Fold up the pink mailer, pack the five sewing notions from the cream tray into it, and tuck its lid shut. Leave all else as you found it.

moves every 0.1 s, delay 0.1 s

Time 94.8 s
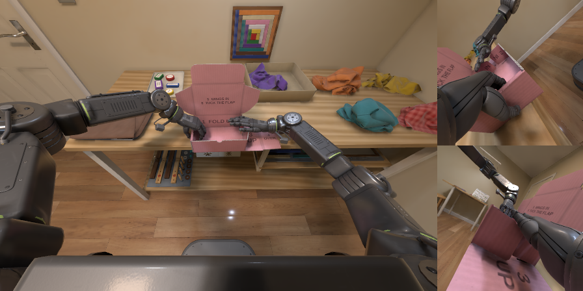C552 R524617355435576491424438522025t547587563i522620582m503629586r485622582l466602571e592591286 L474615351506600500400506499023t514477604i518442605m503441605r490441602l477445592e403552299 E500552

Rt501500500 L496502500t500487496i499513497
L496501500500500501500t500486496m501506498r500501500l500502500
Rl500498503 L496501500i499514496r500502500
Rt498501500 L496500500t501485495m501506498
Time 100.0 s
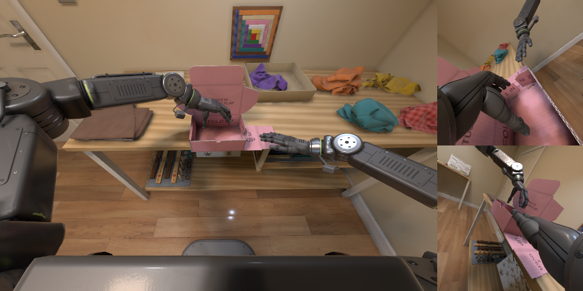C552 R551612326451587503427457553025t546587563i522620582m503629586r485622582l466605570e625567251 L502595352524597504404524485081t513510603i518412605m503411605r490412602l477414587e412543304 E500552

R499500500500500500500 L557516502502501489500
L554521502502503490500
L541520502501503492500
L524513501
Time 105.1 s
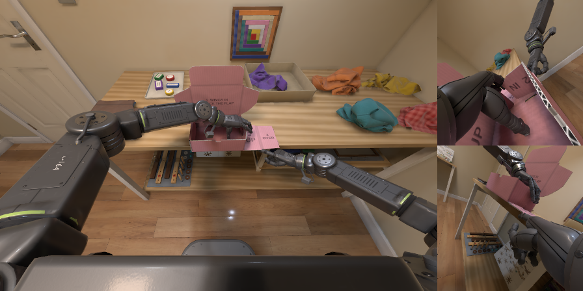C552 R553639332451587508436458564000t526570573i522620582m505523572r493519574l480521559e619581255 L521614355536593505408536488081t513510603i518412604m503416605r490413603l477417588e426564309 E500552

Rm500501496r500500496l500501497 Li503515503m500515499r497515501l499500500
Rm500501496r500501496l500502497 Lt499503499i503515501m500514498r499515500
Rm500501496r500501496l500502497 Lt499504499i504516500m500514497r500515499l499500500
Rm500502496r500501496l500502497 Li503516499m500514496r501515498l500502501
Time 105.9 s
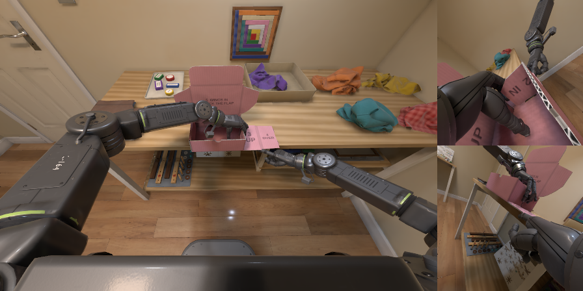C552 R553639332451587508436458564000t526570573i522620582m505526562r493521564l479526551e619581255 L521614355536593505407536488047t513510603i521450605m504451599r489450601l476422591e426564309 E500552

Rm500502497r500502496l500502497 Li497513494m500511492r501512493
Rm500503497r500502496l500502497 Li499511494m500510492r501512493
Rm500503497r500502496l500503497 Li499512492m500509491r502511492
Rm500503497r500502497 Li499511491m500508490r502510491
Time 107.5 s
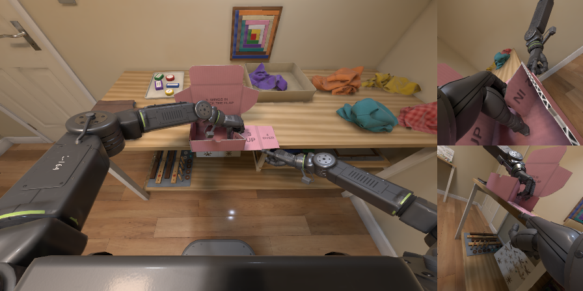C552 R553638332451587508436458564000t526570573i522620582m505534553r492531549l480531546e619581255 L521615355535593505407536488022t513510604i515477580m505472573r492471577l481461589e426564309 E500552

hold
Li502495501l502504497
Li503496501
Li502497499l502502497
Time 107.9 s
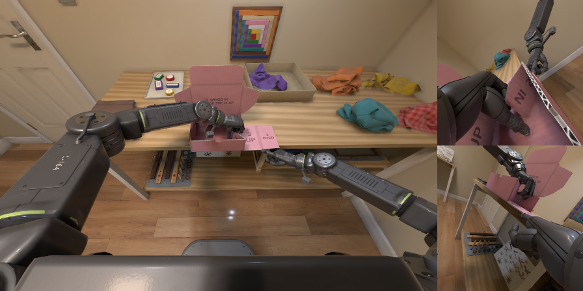C552 R553638332451587508436458564000t526570573i522620582m505534553r492531549l480531546e619581255 L521615355535593505407536488023t513510604i515476576m505472573r494472572l482466586e426564309 E500552

R500497500 Li501498497l502502497
R501492502501500499500
R502484504502500497500 Li501499497l502502497
R503475507505499493500i500501499 Li501499497l502502497
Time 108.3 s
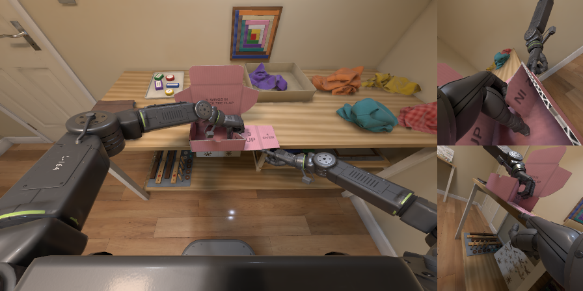C552 R553637332452587509435458563000t526570573i523620582m505534553r492531549l480531546e619580255 L521615355535593505407536488024t513510604i516473574m505472573r494472572l483468583e426564309 E500552

R503467510508497490500i500502498 Li501500497l501501497
R502460516509492487500i500503497 Li500502499l501502497
R502457521508488486500i499503496 Li499503501l501502497
R503455525506484486500i499504494 Li497503500l501502496
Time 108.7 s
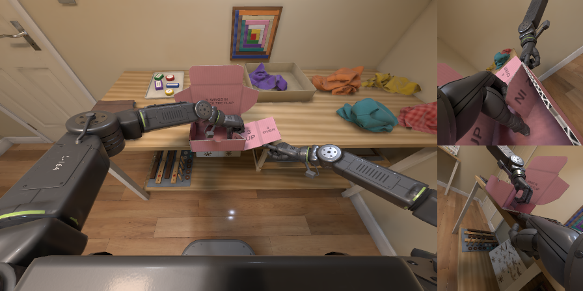C552 R554627336461591514427461556000t526570573i522620583m505534553r492531549l480531546e621573258 L521615355535593505407536488024t513510603i517474572m505472573r494472572l484470580e426564309 E500552

R501453525505482487500 Li497502501
R495450524502482490500i501504495e489491534 Li498501503l501501497
R486450523500483492500i502504495 Li500499502l501501496
R475453521499485493500i503504495 Li502498501
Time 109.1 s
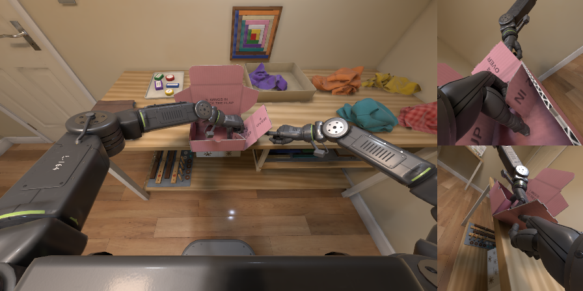C552 R555611345472595512413470538000t526570573i521621581m505534553r492531549l480531546e618570268 L521614355535593505407536488023t513510603i514476574m505472573r494472572l484471576e426564309 E500552

R468459518498486493500i504503495 Ll501501496
R466469515498487492500i503503495 Ll501501496
R477480511498489493500i502503494 Li501499499
R502492508500494498500i500504494 Ll501500496
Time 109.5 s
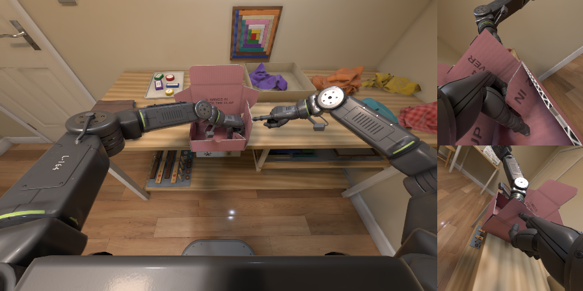C552 R545598350479598505405478524000t526570573i525623579m505534553r492531549l480531546e610568281 L521614355535593505407536488024t513509604i516474574m505472573r494472572l485473571e426564309 E500552

R526501505501498503500i497504494 Li501499498l501500496
R544510503i495504494 Li500500498m499499501
R550517502i494503496 Li500501499l500500496
R550524503i496501498 Li499502500
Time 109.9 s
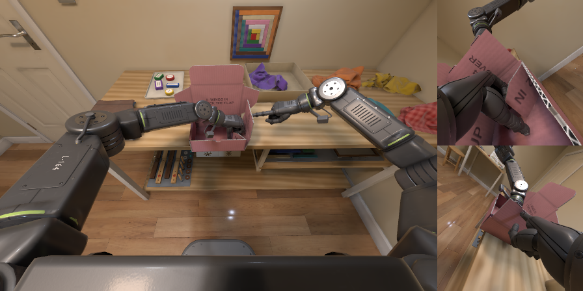C552 R554599352477597505405476520000t526570573i521626573m505534553r492531549l480531546e612569279 L521614355535593505407536488025t513510603i517473572m505472573r494472572l485473567e426564309 E500552

R548522503499499499500i499499502e504500494 Li498502502l500500497
R546508503499498496500i503497504 Li498502502l500500497
R540494501499497495500i504497505 Li499501503l500500497
R526490500i503496505 Li500500501m501500499l500500499
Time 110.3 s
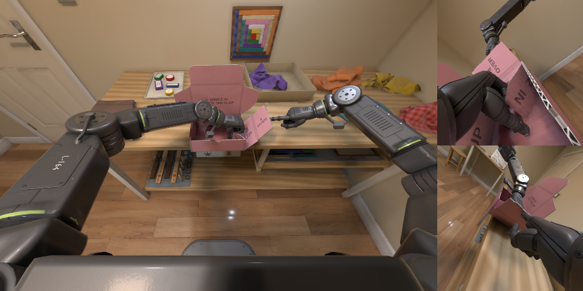C552 R570604353478598504404478519000t526570573i521624576m505534553r492531549l480531546e613568277 L521614355535593505407536488024t513510603i515475575m504472573r494472572l485473563e426564309 E500552

Ri501497504 Li501498500l500500501
Li502497499l500500502
Ri500499501 Li503496500l500500503
Li502497499l500500503
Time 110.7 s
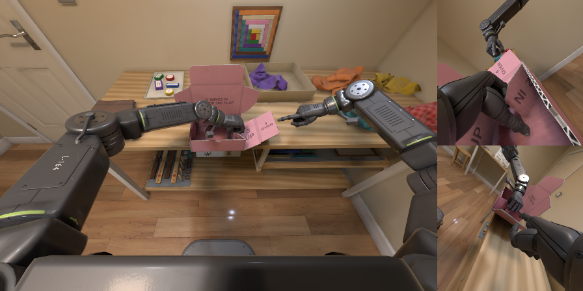C552 R575602353481598504404480518000t526570573i522621581m505534553r492531549l480531546e614567277 L521614355535593505407536488025t513510603i516473575m505472573r494472572l486473563e426564309 E500552

Li502499498l500500503
Li500502496
hold
R498500501
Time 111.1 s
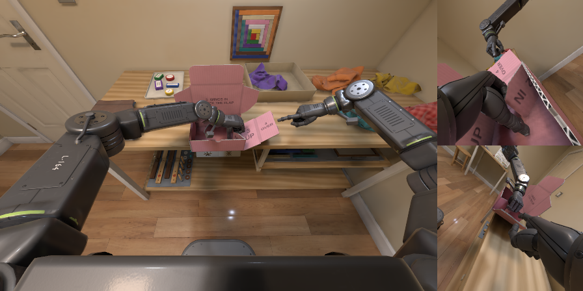C552 R575602353481598504404480518000t526570573i522621581m505534553r492531549l480531546e614567277 L521614355535593505407536488025t513510603i518472573m505472573r494472572l486473566e426564309 E500552

hold
hold
hold
Lt500501500i500500504m500499505r499501502l500499504
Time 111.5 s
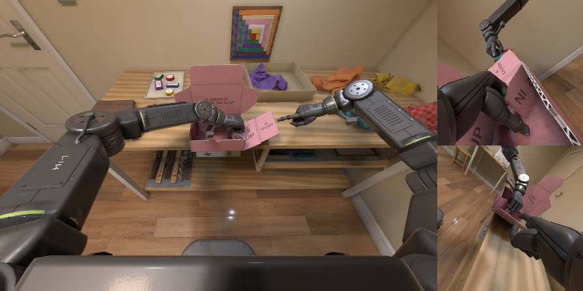C552 R575602353481598504404480518000t526570573i522621581m505534553r492531549l480531546e613567277 L521614355535593505407536488025t513510603i518473571m505472573r494472572l486473567e426564309 E500552

Lt501500500i500499506m499494510r497494509l498494508
Lt499500500i500494509m499494510r497494509l497494508
Lt499500500i500493509m499493509r498493509l498494508
Li500492509m500492509r499492508l498493507
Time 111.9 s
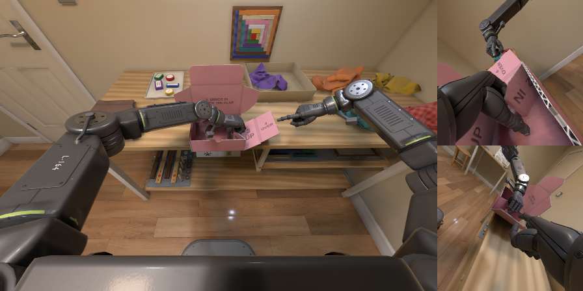C552 R575602353481598504404480518000t526570573i522621581m505534553r492531549l480531546e613567277 L521614355535593505407536488029t513509604i518469581m504466583r491466582l483467575e426564309 E500552

Li499492508m500491509r500491508l499492506
Li498491508m500490508r500490507l498491506
Li498490507m500489507r500489507l499490505
Li499489507m500489507r500489506l500490504
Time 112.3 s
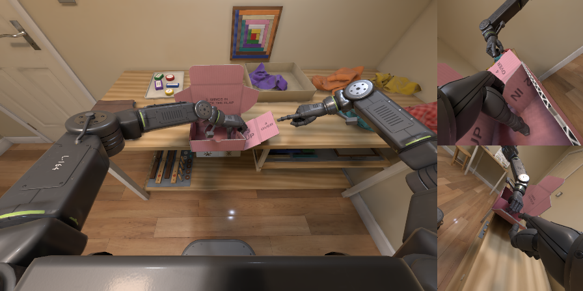C552 R575602353481598504404480518000t526570573i522621581m505534553r492531549l480531546e613567277 L521614355535593505407536488041t513509604i516458591m504454594r491454592l481457583e426564309 E500552

Li499489506m500488506r500488505l500489504
Li499488505m500488505r500488504l500490503
Li499488504m500487504r499487503l499493502
Li499489503m500487503r499487503l499495502
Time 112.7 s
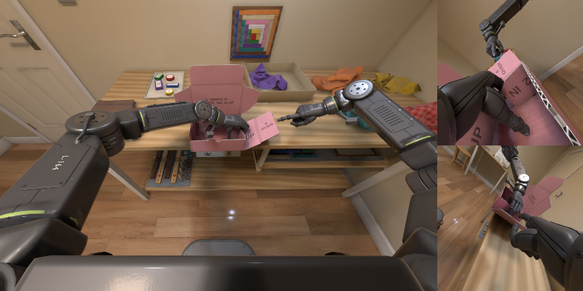C552 R575602353481598504404480518000t526570573i522621581m505534553r492531549l480531546e613567277 L521614355535593505407536488056t513509604i515444598m504438602r491439598l481444587e426564309 E500552

Li500492503m500486503r499487502l499496502
Lm499486502r500490501l500497502
L500505499t500495501i503499506m499503502r500504503l497498503
L499500499t500489501i503501505m500512501r500513502
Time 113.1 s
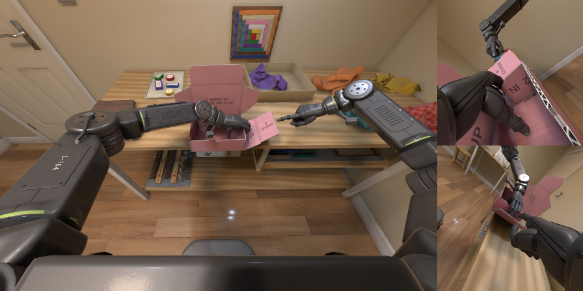C552 R575602353481598504404480518000t526570573i522621581m505534553r492531549l480531546e613567277 L521614355535593505407536488067t513509604i515436602m503424605r490427600l480439590e426564309 E500552

L500492498500500498500t500485501m500512500l497499501e498495500
L500478498500498502500t499485501i501504501m500511500r500505500
L500464498499496508500t499488500i500505500m500505500r500503500
L497462497498496514500t500489500m500505500
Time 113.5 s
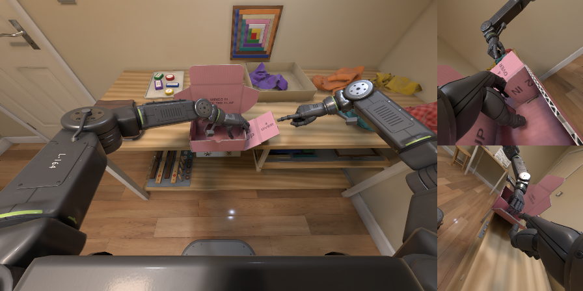C552 R575603353481598503404480518000t526570573i522621581m505534553r492531549l480531546e614567276 L521609354533594505407533486042t513494605i518439606m503439605r490439602l477438591e426557309 E500552

L493469498497497516500t500488500m500502500
L481483501497499516500t500496500
L469495503498501515500t501487498i500507498m500504499l500501500e498478498
L458503503498503514500t500497500i500500499m500500499e490487496
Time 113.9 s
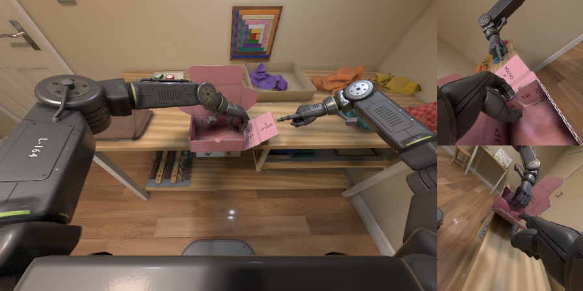C552 R575603353481598504404480518000t526570573i522621581m505534553r492531549l480531546e613567277 L515602354515599503403515483029t513484605i518443605m503442605r490441602l477438591e427543309 E500552

L454507503498504512500t500494499i500502500m500501500e487494496
L458511502498504510500t499501500i500496501m500498500
L464516501499503509500m500499501
L469523501499502508500
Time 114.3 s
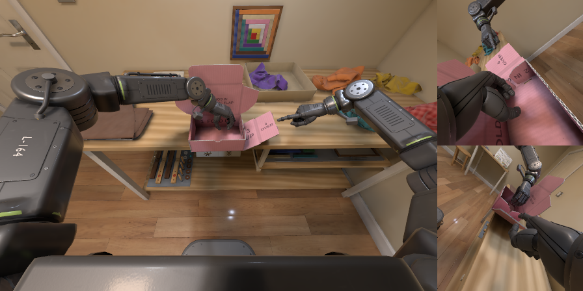C552 R575602353481598504404480518000t526570573i522621581m505534553r492531549l480531546e614567277 L501606355503600500401503487025t513480604i518442605m503442605r490441602l477439591e423541308 E500552

L473527501499501507500
L479527500500501505500
L486525499500501504500
L492519499e502509501
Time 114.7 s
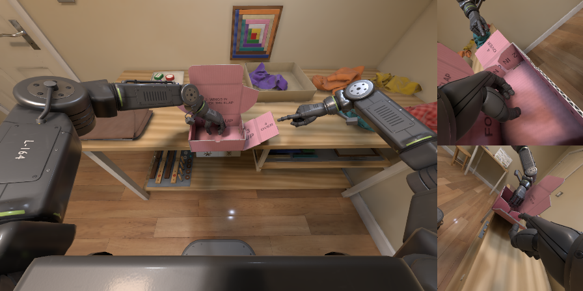C552 R575602353481598504404480518000t526570573i522621581m505534553r492531549l480531546e614567276 L494614356496600500401496489026t512480604i518441605m503441606r490441602l477439591e421545307 E500552

L496515499500500501500e504508502
Re499497502 L499510499e504505501
L500507499
L499505499
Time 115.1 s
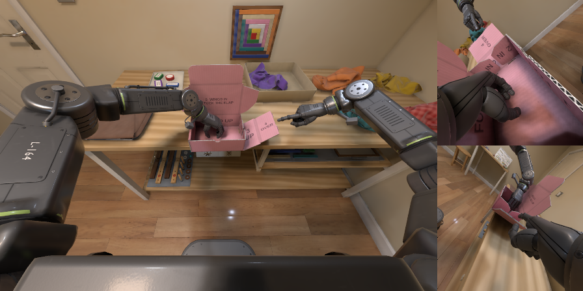C552 R575603353481598504404480518000t526570573i522621581m505534553r492531549l480531546e614566277 L493618356495600500401495488025t512480604i518442605m503442605r490441602l477439591e421547308 E500552

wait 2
Rt500500499 L498505499m500498501
Rt500495507i499496505m500499504r500500501 Li500498501
Rt497475525i498487513m500500520r500497512l500498504
Rt492447533i497480518m499522545r499507538l500498523 Lm500497500
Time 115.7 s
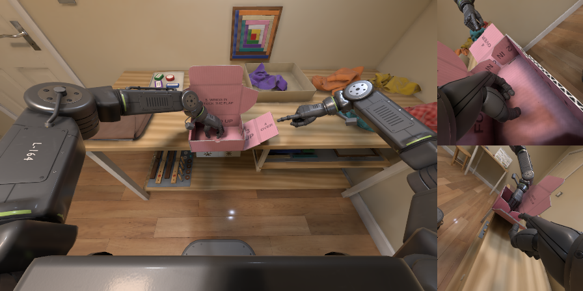C552 R575603353481598504404480518000t526568577i522619584m505533556r492531550l480531546e614566277 L493619356496600500401496488025t512480604i518442605m503443605r490441602l477439591e421547308 E500552

Rt489434524i496474517m499550546r498539551l498518542
Rt489445509i497481511m499549531r498555541l496553537 Li500497501
Rt493464498i498488506m500533509r499551516l496556518 Lm500498501
Rt496482496m500517500r500528500l498537499
